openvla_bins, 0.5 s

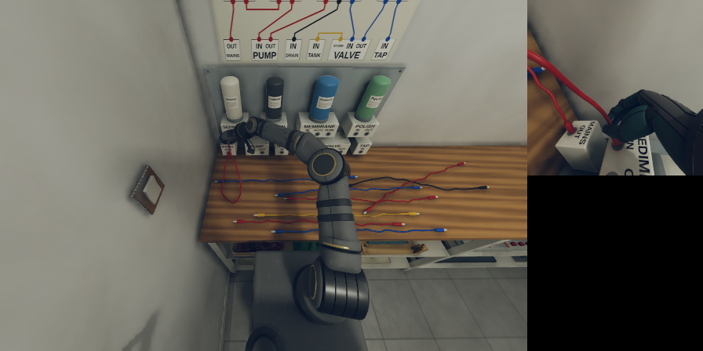R -158 -155 804, -15 10 98, -99 -9 -14, 6, tips 15 31 104, 20 50 105, 6 50 104. Base. Head 0 52. Camera 1536, 0 -62 -79

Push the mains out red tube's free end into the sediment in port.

128 132 127 128 128 128 70 128 125 128 128 130 128 127 130 128 128 128 128 128 128
